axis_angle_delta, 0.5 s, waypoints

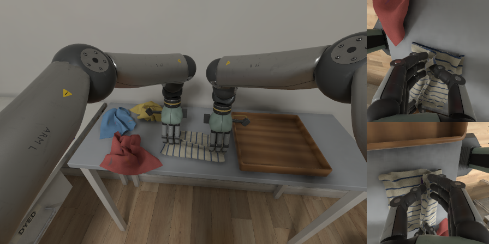R 594 -79 42, -22 0 -98, -98 1 22, 6, tips 0 -12 144, 23 8 146, 0 12 147, -23 11 146. L 621 94 39, -21 2 -98, 98 -1 -21, 6, tips 0 11 144, 23 -8 146, 0 -13 147, -23 -8 146. Base. Camera 141 7 551, 75 7 -66, 9 -100 0

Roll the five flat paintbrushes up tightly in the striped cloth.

right position: 1.8 0.0 -0.3; rotation: 0.00 -1.00 0.00 12.8; gripper: 2.4; thumb: 0.0 -1.0 0.0; index: 0.0 1.1 0.1; middle: 0.0 0.8 0.0; ring: 0.0 0.9 0.1
left position: 1.8 -0.1 -0.5; rotation: -0.03 -1.00 0.00 12.7; gripper: 2.4; thumb: 0.0 1.1 0.1; index: 0.0 -1.2 0.1; middle: 0.0 -0.7 0.0; ring: 0.0 -1.2 0.1
